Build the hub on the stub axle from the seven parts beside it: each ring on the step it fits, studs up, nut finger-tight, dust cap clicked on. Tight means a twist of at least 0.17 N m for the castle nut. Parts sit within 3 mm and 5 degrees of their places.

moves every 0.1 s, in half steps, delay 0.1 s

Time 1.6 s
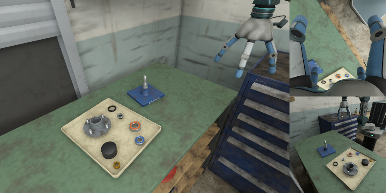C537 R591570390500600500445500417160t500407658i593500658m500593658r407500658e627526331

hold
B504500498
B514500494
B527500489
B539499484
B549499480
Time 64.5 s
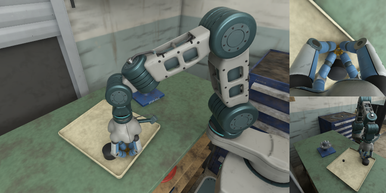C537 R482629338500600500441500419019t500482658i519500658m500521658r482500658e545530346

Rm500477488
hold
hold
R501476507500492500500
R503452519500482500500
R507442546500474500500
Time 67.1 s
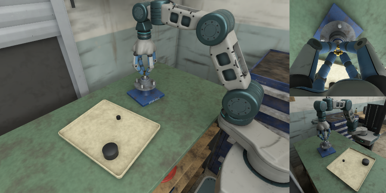C537 R498597429500600500554500416018t500483658i518500657m500520658r482500657e555537386

hold
hold
hold
R498500499
R499504497
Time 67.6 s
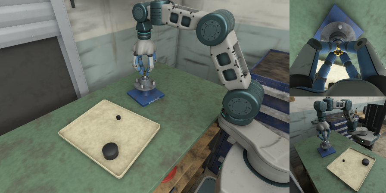C537 R497597428500600500554500416018t500483658i518500657m500520658r482500657e555537386

R499508497
R500510500
R500512500
R500512500
R500510500
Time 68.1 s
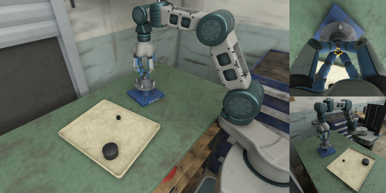C537 R497600428500600500553500416018t500483658i518500657m500520658r482500657e555537386

R500510500
R500508500
hold
hold
R500504500500544500500
R500504500500590500500
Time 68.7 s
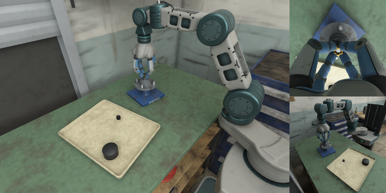C537 R497601428500600500550500414018t500483658i518500657m500520658r482500657e555537385

R501504498500610500500t500514493r521500488
R501504498500610500500
R501504498498610499500
R501504498498610499500
R501504498498610499500
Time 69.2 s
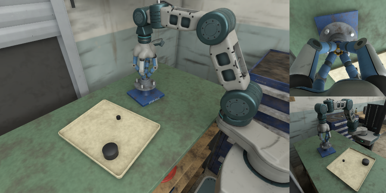C537 R498601428499600500456500410018t500483658i518500657m500520658r482500657e554535383

R501504498500610500500
R500504496500610500500
R500504496498610499500i479500488m501478489
R499504497498610499500
R499504497498610499500
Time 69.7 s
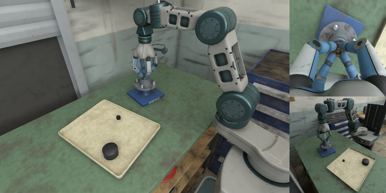C537 R498601428499600500401499489018t500483658i518500657m500520658r482500657e552534380

R497504497500612500500
R497504497500612500500
R497504497498610499500
R497504497498610499500
R496504499500610500500
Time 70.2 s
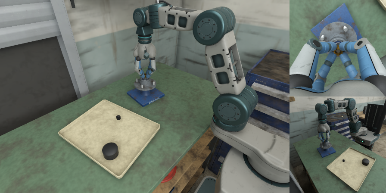C537 R498601428500600500439500579018t500483658i518500657m500520658r482500657e550534378

R496504499500610500500
R496504499500610500500
R496504499500610500500
R496504499500610500500
R496504500500610500500
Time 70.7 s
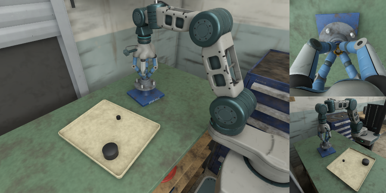C537 R497601428500600500534500594018t500483658i518500657m500520658r482500657e547535375

R497504501500610500500
R497504501500610500500m501478488r522500487
R497504501500610500500
R497504501500610500500t500510495i484500492m501483492r517500491
R497504501500610500500t500504498i494500497m500494497r506500497
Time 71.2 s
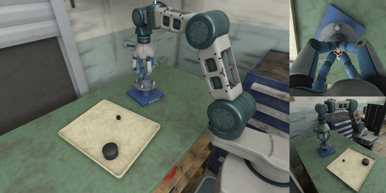C537 R497601428500600500598500521018t500483658i518500657m500520658r482500657e544536373

R499504502500604500500t500499500i501500500m500501500r499500500
R500504500500566500500t500497500i503500500m500503500r497500500
R500504500500518500500t500495500i505500500m500505500r495500500
R500502500500458500500t500490499i509500499m500508499r491500499
R500498500500414500500t500493500i507500500m500504500r493500500
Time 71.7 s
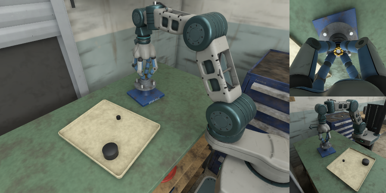C537 R497602428500600500595500468027t500478658i523500657m500524658r478500658e543536373

R500498500500394500500t500496500i503500500r496500500
R502498501500390500500m500499500
R503498499500388500500
R503498499500388500500
R502500501500388500500
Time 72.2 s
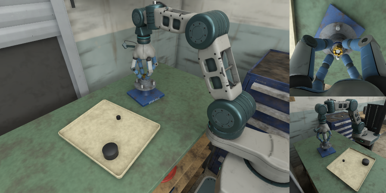C537 R497601428500600500579500562035t500473658i527500657m500527658r473500657e546535374

R500500500500390500500
R500500500499390502500
R500500500498390499500
R502500501498390499500
R500500500500388500500
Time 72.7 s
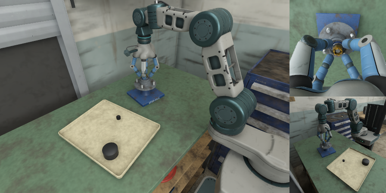C537 R497601428500600500488500599035t500473658i527500657m500527658r473500657e548535377

R500500500500388500500
R500500500500390500500
R499500502500390500500
R500500500500390500500
R500500500500390500500
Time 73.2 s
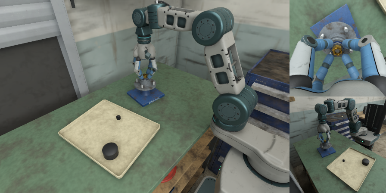C537 R497601428500600500409500541035t500473658i527500657m500527658r473500657e551535379

R500500500500390500500
R500500500500390500500
R500500500500388500500
R500500500500388500500
R500500500500390500500
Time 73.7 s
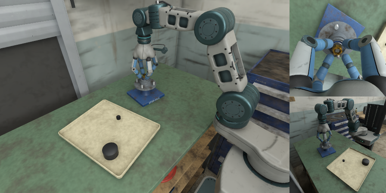C537 R497601428500600500418500443035t500473658i527500657m500527658r473500657e553535382

R500500500500390500500
R500500500500390500500
R502498501500390500500
R500500500500390500500t500505500i495500500m500494500r505500500
R500500500500390500500
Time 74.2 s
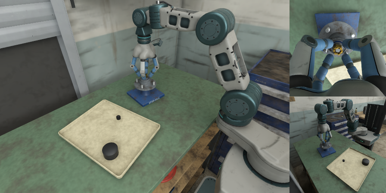C537 R497601428500600500506500400035t500473658i527500657m500527658r473500657e555536385

R500500500500396500500t500505500m500494500r505500500
R500500500500434500500t500505500i495500500m500494500r505500500
Rt500505500i495500500m500494500r505500500
R500500500t500505500i495500500m500499500r505500500
Rt500501500i501500500r505500500
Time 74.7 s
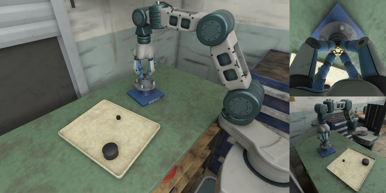C537 R497601428500600500562500421020t500480658i521500658m500520659r480500658e555537385

R500500500500508500500t500504498i495500498m500492497r505500498
R500500500500546500500t500509495i486500493m500483492r512500493
R502500501500586500500t500511494i483500491m500481490r514500491
R500500500500606500500t500511494i483500491m500481490r515500491
R500500500500612500500t500512494i482500491m500480490r517500491
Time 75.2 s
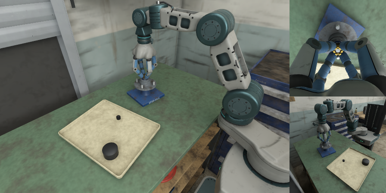C537 R497601428500600500524500403018t500482657i519500657m500519658r482500657e555536385

R500498500500612500500t500514493i480500490m500478488r519500490
R500498500500612500500i479500489m500477487r520500489
R501498498500612500500
R501498498500610500500
R501498498501610498500
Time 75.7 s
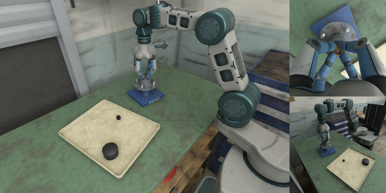C537 R497601428500600500428499430017t500482657i519500657m500518658r482500657e553535382

R501498498501612498500
R501498498500612500500
R501498498500610500500
R499498497500610500500
R499498497500610500500
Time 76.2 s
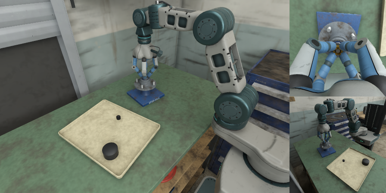C537 R498601428500600500403500525017t500482657i519500657m500518658r482500657e551534379

R499498497500610500500
R498498499500612500500
R498498499500612500500
R498498499500610500500
R498498499500610500500
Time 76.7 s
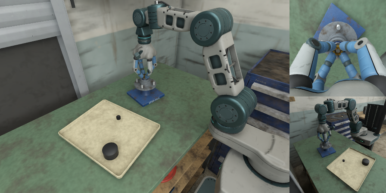C537 R498601428500600500472500596017t500482657i519500657m500518658r482500657e548535377

R498498499500612500500
R498498499500612500500
R498498499500610500500
R498498499502610501500
R498498499502610501500
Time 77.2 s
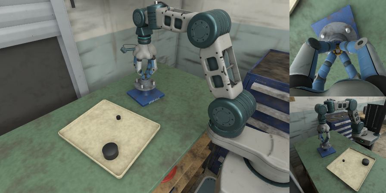C537 R498602428500600499568500574017t500482657i519500657m500518658r482500657e546535374

R498498499500612500500
R498498499500612500500t500511495i484500492m500483491r515500492
R498498499500610500500t500504499i495500498m500494498r505500498
R498498499500602500500t500499500i501500500m500501500r499500500
R500500500500566500500t500497500i503500500m500503500r497500500
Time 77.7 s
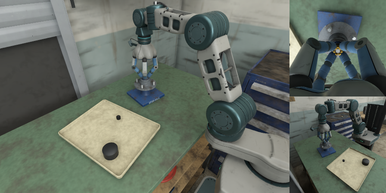C537 R497601428500600500598500480019t500481658i520500658m500519658r482500657e543536372

R500500500500518500500t500495499i505500499m500504499r495500499
R500500500500458500500t500492500i507500500m500508499r492500500
R499500502500412500500t500494500i505500500m500506499
R502500501500392500500m500503500r496500501
R502500501500390500500
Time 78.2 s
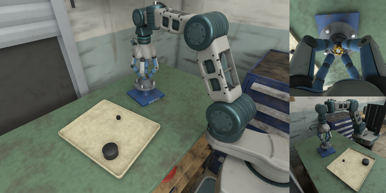C537 R497601428500600500600500503035t500473657i527500657m500527657r474500657e544536373

R500500500500390500500
R500500500500388500500
R500500500500388500500
R500500500500390500500
R500500500500390500500
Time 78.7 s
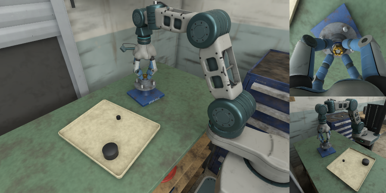C537 R497602428500600500549500587035t500473657i527500657m500527658r473500658e546535375

R500500500500388500500
R502498501500388500500
R502500501498390499500
R500500500498390499500
R499500502500390500500
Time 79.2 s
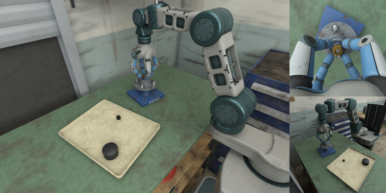C537 R497601428500600500450500587035t500473657i527500657m500527658r473500658e549534378

R500500500500390500500
R500500500500390500500
R500500500500390500500
R500500500500390500500
R500500500500388500500
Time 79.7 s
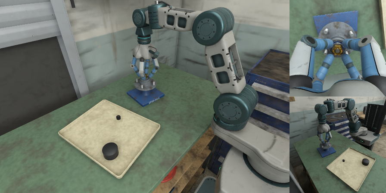C537 R497602428500600500400500502035t500473657i527500657m500527658r473500658e552535380

R500500500500388500500
R500498500500390500500
R500498500500390500500
R500500500500390500500
R500502500500390500500
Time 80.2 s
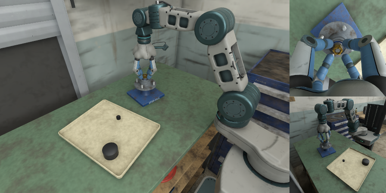C537 R497601428500600500447500415035t500473657i527500657m500527658r473500658e554536383

R500500500500390500500
R500500500500390500500t500505500i495500500m500495500r505500500
R500500500500388500500
R500500500500396500500t500505500i495500500m500494500r505500500
R500500500500434500500t500505500i495500500m500494500r505500500
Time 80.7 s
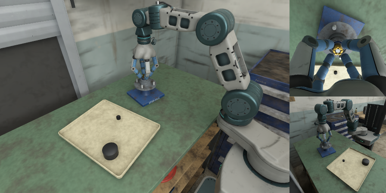C537 R497602428501600500544500410027t500477657i523500657m500523658r477500658e555537385

Rt500505500i495500500m500494500r505500500
Rt500505500i498500500m500494500r505500500
Rt500501500i498500499m500497499r502500499
R500500500499508502500t500505497i490500495m500490495r509500495
R500500500500546500500t500510494i482500491m500483490r517500491
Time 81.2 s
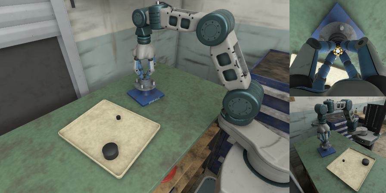C537 R497601428500600500560500420019t500481658i521500658m500519659r480500658e555537385

R500500500500588500500i484500492m500484491r515500492
R500498500500608500500t500510495i483500492m500483491r516500492
R500498500500610500500t500511494i481500490m500481489r518500490e499498497
R500498500500612500500t500513494i479500489m500479488r520500489
R500498500500612500500
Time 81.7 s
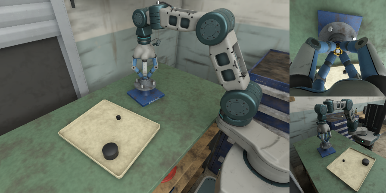C537 R497602428500600500481500402017t500482657i520500657m500518657r482500657e554536384

R501498498500612500500t500512494
R501498498500612500500
R501498498500612500500
R501498498500610500500
R501498498500610500500
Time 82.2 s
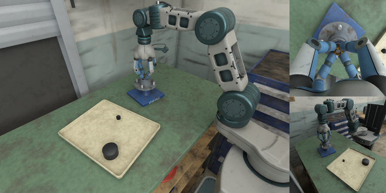C537 R497602428500600500406500466017t500482657i519500657m500518657r482500657e553535381

R501498498500612500500
R499498497498612499500
R498498499498612499500
R498498499500610500500
R499498497500610500500
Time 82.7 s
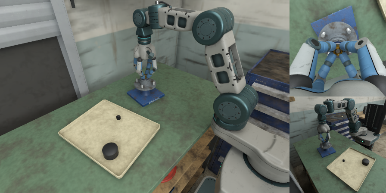C537 R498602428500600500423500564017t500482657i519500657m500518657r482500657e550534379

R499498497500612500500
R498498499500612500500
R498498499500610500500
R498498499500610500500
R498498499500612500500
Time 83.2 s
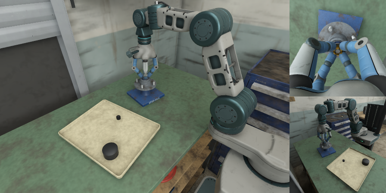C537 R498602428500600499515501599017t500482657i519500657m500518657r482500657e547535376

R498498499500612500500
R498498499502610501500
R498498499502610501500
R498498499500612500500
R498498499500612500500t500509495i484500492m500484491r515500492
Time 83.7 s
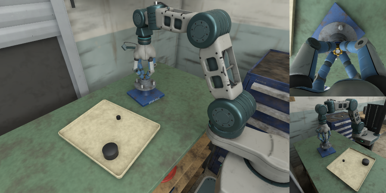C537 R498602428500600500592500538017t500482657i519500657m500518657r482500657e545535374

R498498499500612500500t500503499i495500498m500494498r505500498
R498498499500604500500t500499500i501500500m500501500r499500500
R500498500500564500500t500497500i503500500m500503500r497500500
R500500500500516500500t500495500i504500500m500505500r495500500
R500500500500458500500t500493500i506500499m500508499r493500499
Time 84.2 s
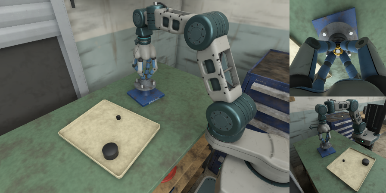C537 R497602428500600500592500460022t500479657i522500658m500521658r479500657e544536372

R500500500500414500500m500506500r494500500
R502500501500392500500i503500500
R502500501500388500500m500501500
R499500502500390500500
R499500502500390500500
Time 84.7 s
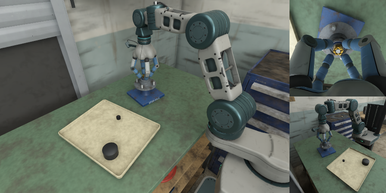C537 R497602428500600500591500541035t500473657i528500657m500527658r473500657e545535374

R500500500500388500500
R500500500500388500500
R500500500500390500500
R500500500500390500500
R502498501500390500500
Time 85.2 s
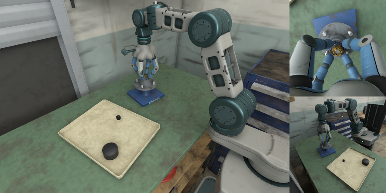C537 R497602428500600500512500599035t500473657i528500657m500527658r473500657e548534376

R500500500498390499500
R500500500498388499500
R500500500500388500500
R502500501500390500500
R500500500500390500500
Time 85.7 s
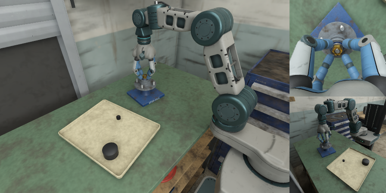C537 R497602428500600500421500561035t500473657i528500657m500527658r473500657e550534379

R500500500500390500500
R500500500500390500500
R500500500500390500500
R500500500500390500500
R500498500500390500500
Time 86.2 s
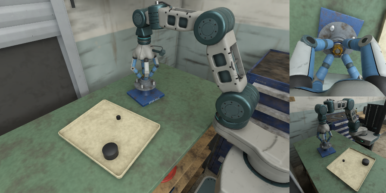C537 R497602428500600500407500464035t500473657i528500657m500527658r473500657e553535382

R500498500500388500500
R500500500500388500500
R500502500500390500500
R500500500500390500500
R500500500500390500500t500504500i495500500m500495500r504500500
